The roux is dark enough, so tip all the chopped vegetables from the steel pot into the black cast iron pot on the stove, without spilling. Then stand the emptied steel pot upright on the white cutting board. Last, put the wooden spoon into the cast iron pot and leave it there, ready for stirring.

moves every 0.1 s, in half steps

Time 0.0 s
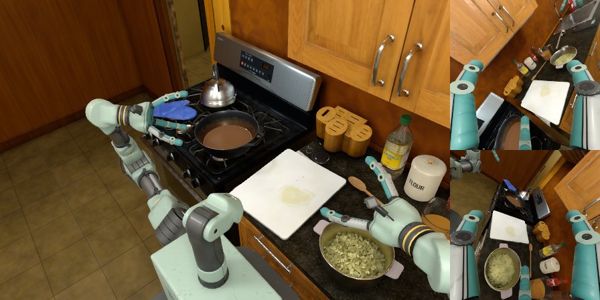C540 R559650376470530591593487535142t500418647i571541647m429541647e602689293 L454651461598520497493517402142t500582647i571459647m429459647e404707477

R498498496 L498498496
hold
Le513498508
hold
Le523494513
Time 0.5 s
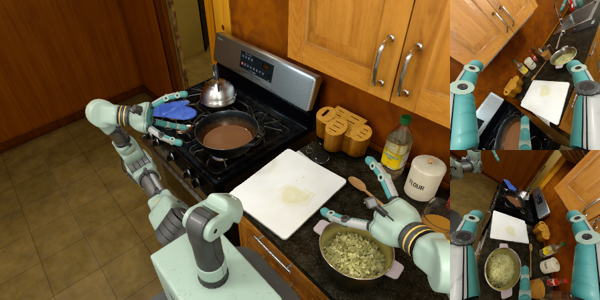C540 R559650376470530591593487535142t500418647i571541647m429541647e602689293 L454651461598520497493517402142t500582647i571459647m429459647e405707477

Le523496513
Lt500497500i497502500m503502500e528492516
L506498497496500502500t500488500i490506500m510506500
L517502496487498505500t500488500i490506500m510506500
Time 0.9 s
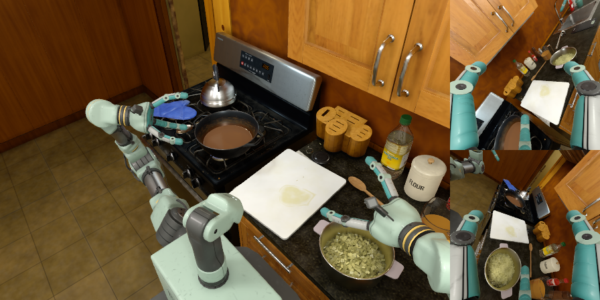C540 R559650376471530591593487535142t500418647i571541647m429541647e602689293 L454651461598520497493516402133t500575647i565463647m435463647e408706479

L535508494475494509500t500490500i490505500m510505500
L553516494460490513500t500493500i490505500m510505500
L576522491442486517500t500494500i490506500m510506500
L594530491427482523500t500495500i491506500m509506500
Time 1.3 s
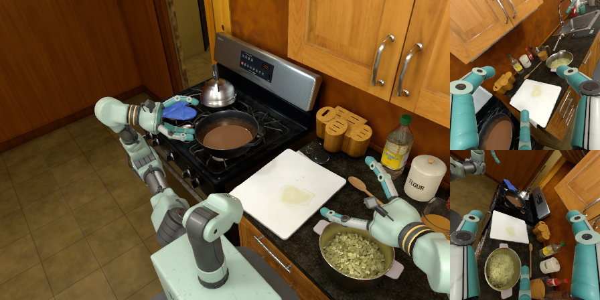C540 R559650376471530591593487535142t500418647i571541647m429541647e602689293 L462654461596526497498494400108t500565647i553469647m447469647e410706480

L606536489416478526500t500494500i491506500m509506500e531494514
L613540485412474530500t500493500i492505500m508505500e529488514
L615542484410470529500t500492500i496502500m504502500e533482514
L613542483410466531500t500492500i497502500m503502500e532480516
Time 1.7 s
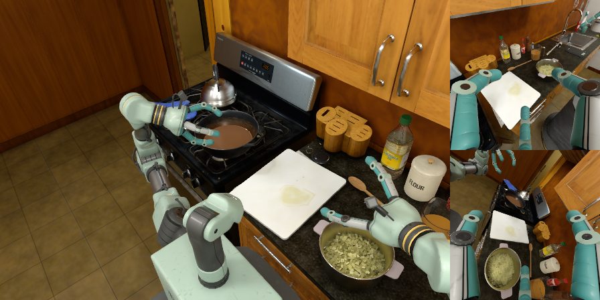C540 R559650376471530591593487535142t500418647i571541647m429541647e602689293 L479661459592539495515452413091t500556647i545474647m455474647e414704482

L609544481410462531500t500501500i497501500m503501500e540474517
L607546481412458532500t500493500i484509498m516509498e554472521
L605546478414456532500t500498500i499500500m501500500e574476525
L603548478416452532500t500496500e593480527
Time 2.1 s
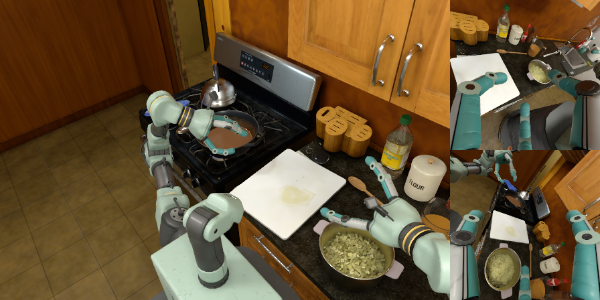C540 R559650376471530591593487535142t500418647i571541647m429541647e602689293 L495669457585552492541425449076t500551647i538478646m462478646e421700485

L600548476417450534500t500499499e608482527
L598548476419446535500e614488524
L594550473421444535500t500499500e619488516
L592550471425442535500
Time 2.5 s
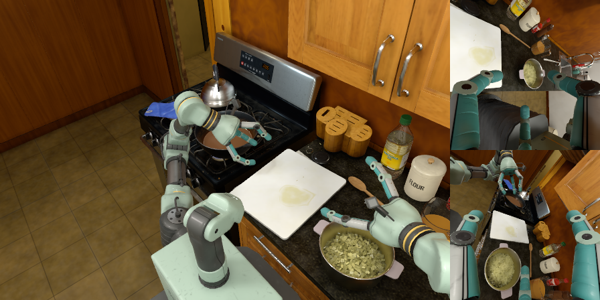C540 R559650376471530591593487535142t500418647i571541647m429541647e602689293 L510677454577563490563423497084t500550646i543475647m457475647e437697488

L588552470427438536500
L584552468429436538500
L582554468431434538500
L581556465433432538500
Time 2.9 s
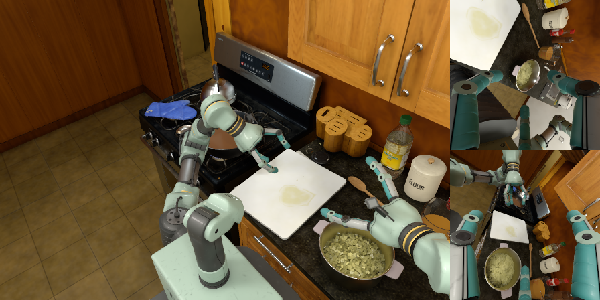C540 R559650376471530591593487535142t500418647i571541647m429541647e602689293 L523685449567573488570444544084t500550647i543475647m457475647e454697489

L579558465437428537500
L575558465439426537500
L571560462443424539500e587508482
L569560462445422540500e577502481
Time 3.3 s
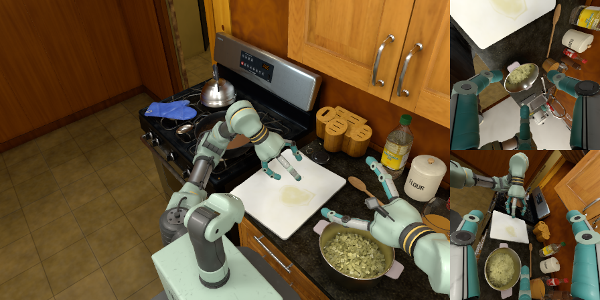C540 R559650376471530591593487535142t500418647i571541647m429541647e602689293 L534695444556582486553477582084t500550647i543475647m457475647e469699486

L565562460449420540500e573498479
L563560459453420541500e571504478
L561562459455418539500e572506474
L560564457457416539500e570504472
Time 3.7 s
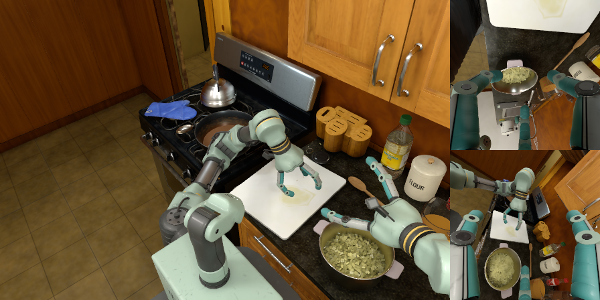C540 R559650376470530591593487535142t500418647i571541647m429541647e602689293 L544705438543589485516508598084t500550647i543475647m457475647e480698483

R498498500 L556566456461414540500e566506472
L552568454465412540500e566508470
L548566453469412541500e569514466
L544566453471414541500e565516466
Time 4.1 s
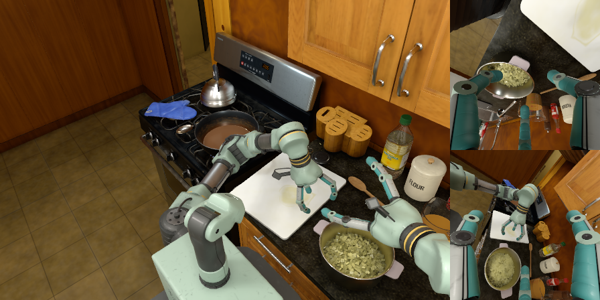C540 R560650376471530591593487535142t500418647i571541647m429541647e602689293 L552715431530594485469525592084t500550647i543475647m457475647e490699479

L540560456475422537500e561516465
L533550462480432532500e548510470
L524538471487448523500e537510476
L515526480492464515500e522502485
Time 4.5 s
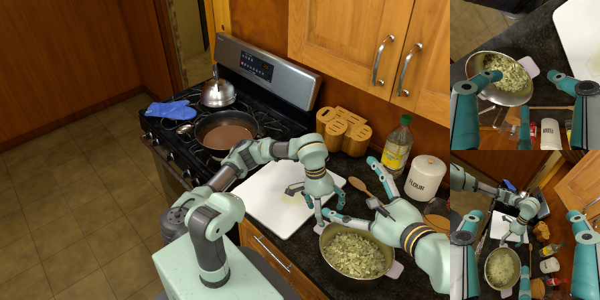C540 R560649376470530591593487535142t500418647i571541647m429541647e602689293 L557723425519597484435525572084t500550647i543475647m457475647e498701474

L505516489495478509500e513502492
Le507504495
hold
hold
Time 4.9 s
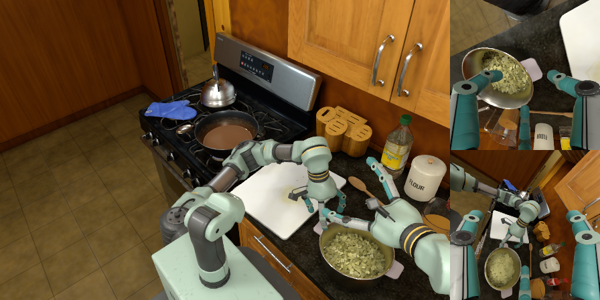C540 R560650376470530591593487535142t500418647i571541647m429541647e602689293 L558725424517597483430524567084t500550647i543475647m457475647e500701473

hold
hold
hold
hold
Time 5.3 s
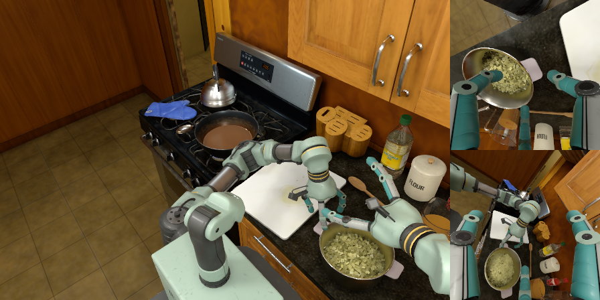C540 R560650376470530591593487535142t500418647i571541647m429541647e602689292 L558725424517597483430524567084t500550647i543475647m457475647e500702473

hold
L496496500
hold
hold
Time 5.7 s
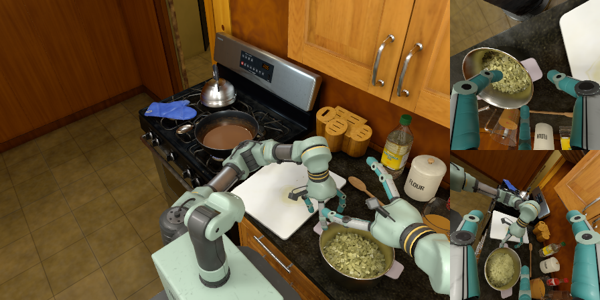C540 R560650376470530591593487535142t500418647i571541647m429541647e602689292 L558725424517597483430524567084t500550647i543475647m457475647e500702473

L496502500
L498512500500502498500
L500528498
L503544494500504498500
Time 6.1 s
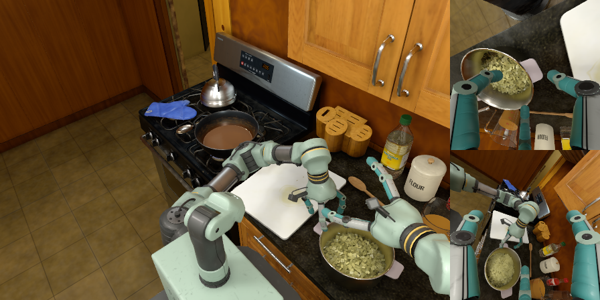C540 R560650376470530591593487535142t500418647i571541647m429541647e602689292 L558727424518597483430524567084t500550647i543475647m457475647e500703473

L505556493500504500500
L507562491500504500500
L509566489
L509566489t500496500i497502500m503502500
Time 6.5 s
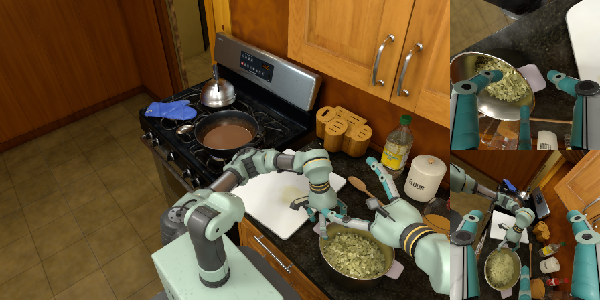C540 R560650376470530591593487535142t500418647i571541647m429541647e602689293 L560737423517597483432524569083t500550647i543475647m457475647e500709472

L509564489t500495500i496503500m504503500
L507560489t500495500
L507556491t500495500i496503500m504503500
L505552491t500495500i495502500m505502500
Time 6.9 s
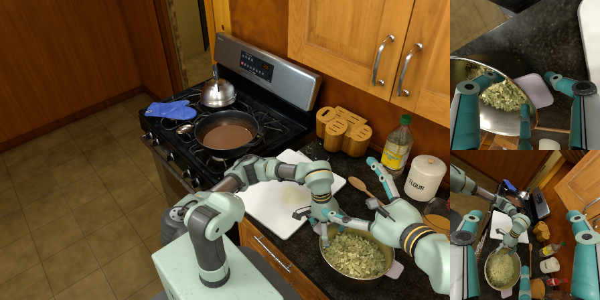C540 R560650376470530591593487535142t500418647i571541647m429541647e602689293 L561746421517597483432524569072t500544647i538478647m462478647e500716470

L505546491t500495500i495502500m505502500
L505540493t500495500i495502500m505503500
L503532492t500494500i495503500m505503500
L502524496t500494500i495503500m505503500
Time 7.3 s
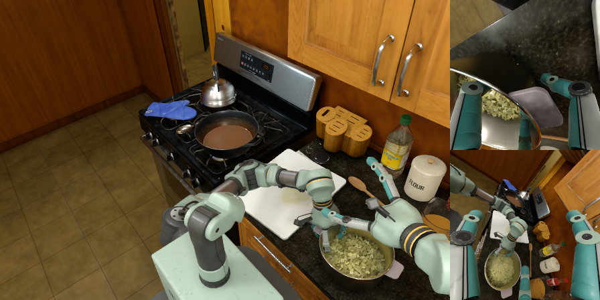C540 R560650376470530591593487535142t500418647i571541647m429541647e602689293 L562752420517597483432524569059t500537647i533481647m467481647e500721469

Lt500494500i495503500m505503500
Lt500494500i495503500m505503500
Lt500494500i495503500m505503500
L496498500t500494500i495503500m505503500
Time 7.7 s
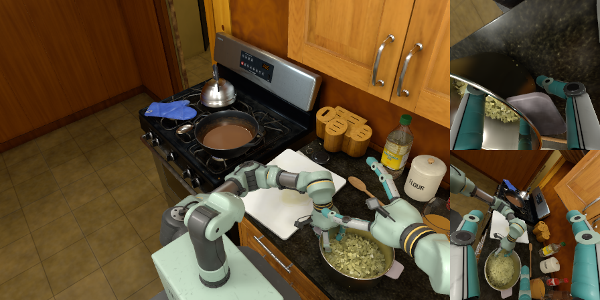C540 R560650376470530591593487535142t500418647i571541647m429541647e602689293 L563754420517597483432524569046t500530647i527484647m473484647e500722469

Lt500494500i495503500m505503500
Lt500494500i495503500m505503500
Lt500494500i495503500m505503500
Lt500494500i495503500m505503500
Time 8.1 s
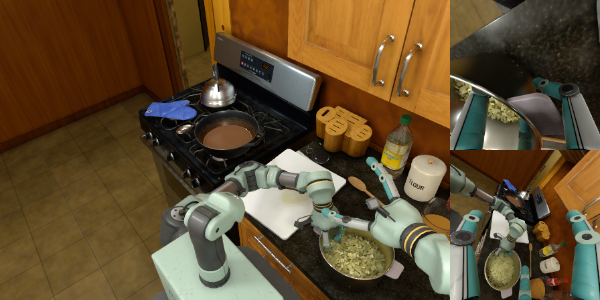C540 R560650376470530591593487535142t500418647i571541647m429541647e602689293 L563754420517597483432524569032t500522647i522487647m478487647e500722469

Lt500494500i495503500m505503500
Lt500494500i495503500m505503500
Lt500494500i495503500m506503500
Lt500500499i495503499m506503499
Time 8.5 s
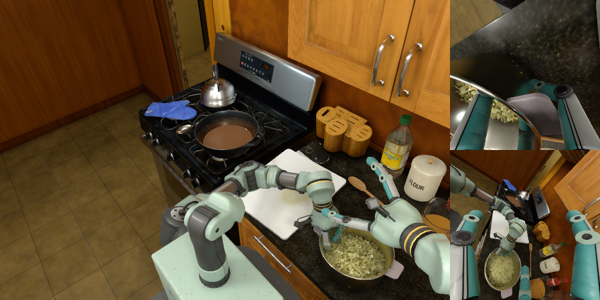C540 R560650376470530591593487535142t500418647i571541647m429541647e602689293 L562754420517597483432524569020t500516647i516490647m484490647e500722469

Lt500501499i494503499m506503499
Li495503499m505503499
Li495503500m505503500
Li496503500m504503500
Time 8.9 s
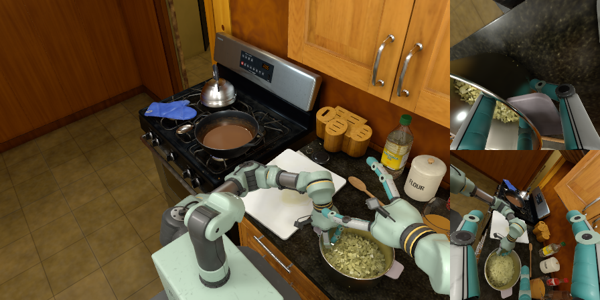C540 R560650376470530591593487535142t500418647i571541647m429541647e602689293 L563754420517597483432524569013t500518646i511493647m489493647e500722469

Li496503500m504503500
Li495503500m505503500
Li495503499m505503499
Li494503499m506503499
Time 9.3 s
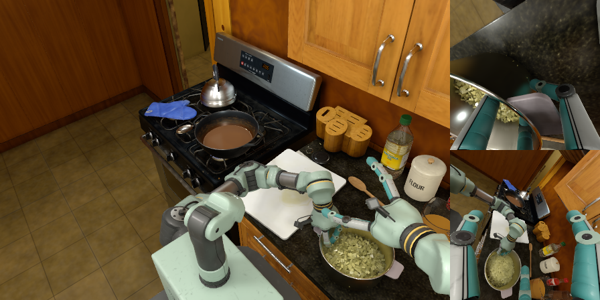C540 R560650376470530591593487535142t500418647i571541647m429541647e602689293 L562754420517597483432524569007t500518646i508496647m493496647e500722469

Li494503499m506503499
Li494503499
Li494503499m506503499
Lt500496499i493504496m507504496
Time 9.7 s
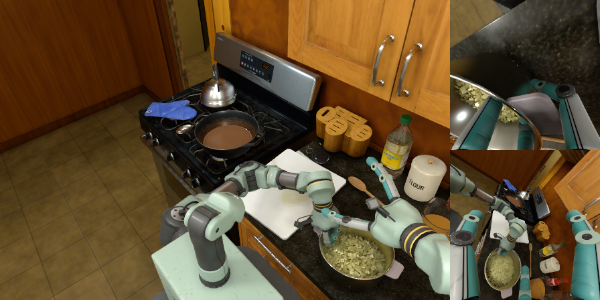C540 R560650376470530591593487535142t500418647i571541647m429541647e602689293 L563754420517597483432524569004t500518646i506497649m495498648e500722469

Lt500487495i482510487m518510487
Lt500477488i470516474m530516474
Lt500473483i464518465m536518465
hold
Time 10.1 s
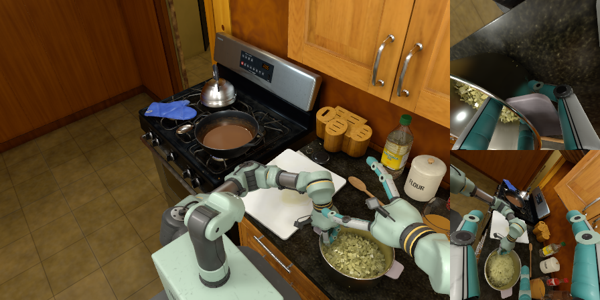C540 R560650376470530591593487535142t500418647i571541647m429541647e602689293 L562754420517597483432524569000t500514645i505500647m496500647e500722469

Li465517467
hold
hold
hold
